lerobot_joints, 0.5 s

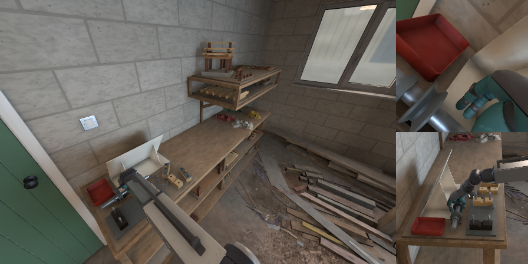R joints -7 79 173 3 -42 -9, 793 113 862, 1 -4 -100, 97 24 0, 43, tips 15 20 122, 23 79 123, 6 75 123, -8 30 74, -17 31 63. Torso joints 683. Base. Camera 24 116 1685, 66 -53 -53, -62 -78 0
{"j1.pos": -7.1, "j2.pos": 79.4, "j3.pos": 172.6, "j4.pos": 3.2, "j5.pos": -42.5, "j6.pos": -8.9, "grip.pos": 46, "thumb_x.pos": 15.0, "thumb_y.pos": 19.6, "thumb_z.pos": 121.6, "index_x.pos": 22.7, "index_y.pos": 79.1, "index_z.pos": 122.5, "middle_x.pos": 6.0, "middle_y.pos": 75.3, "middle_z.pos": 122.7, "ring_x.pos": -8.5, "ring_y.pos": 29.6, "ring_z.pos": 73.5, "little_x.pos": -17.3, "little_y.pos": 30.6, "little_z.pos": 63.3, "t1.pos": 682.5, "forward.pos": 0.0, "left.pos": 0.0, "turn_left.pos": 0.0}

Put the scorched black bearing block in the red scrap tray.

{"j1.pos": -10.2, "j2.pos": 83.1, "j3.pos": 147.1, "j4.pos": -8.3, "j5.pos": -46.7, "j6.pos": 10.0, "grip.pos": 73, "thumb_x.pos": 14.8, "thumb_y.pos": 6.8, "thumb_z.pos": 121.8, "index_x.pos": 24.0, "index_y.pos": 90.2, "index_z.pos": 122.7, "middle_x.pos": 6.0, "middle_y.pos": 88.3, "middle_z.pos": 122.8, "ring_x.pos": -8.5, "ring_y.pos": 31.1, "ring_z.pos": 77.3, "little_x.pos": -17.8, "little_y.pos": 32.5, "little_z.pos": 69.9, "t1.pos": 682.5, "forward.pos": 0.0, "left.pos": -0.2, "turn_left.pos": 0.0}
